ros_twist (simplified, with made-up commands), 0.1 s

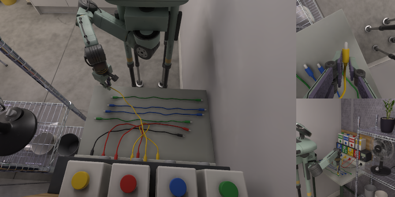R 430 -205 79, -3 -5 -100, -90 44 0, 12. Base. Camera 865 54 802, -45 -4 -89, -6 100 -2

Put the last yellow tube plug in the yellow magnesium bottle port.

twist: {linear: {x: 0.095, y: 0.027, z: 0.175}, angular: {x: -0.05, y: -0.01, z: 1.01}}
gripper: {position: 0.000}
cmd_vel: {linear: {x: 0.000, y: 0.000}, angular: {z: 0.00}}
